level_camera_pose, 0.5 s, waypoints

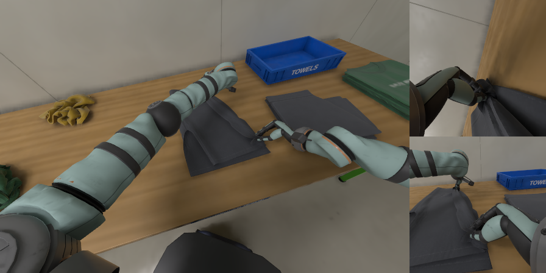R 153 392 282, -74 67 12, 16 0 99, 1, tips 9 30 105, 18 42 105, 1 46 107. L -44 396 595, -54 82 17, 12 28 -95, 0, tips 14 -30 105, 17 -41 105, 4 -39 105. Base. Head 18 38. Camera 431, -7 80 60, 100 9 0
R538598320426567512516500599001t500500500i500500500m500500500 L489599399446582517512528405000t500500500i500500500m500500500 B500500500 E500500

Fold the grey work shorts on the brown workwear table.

R538600320426567512517500599000t507532485i496479489m504487492 L488600399445582517512528405000t503468484i499518491m500508495
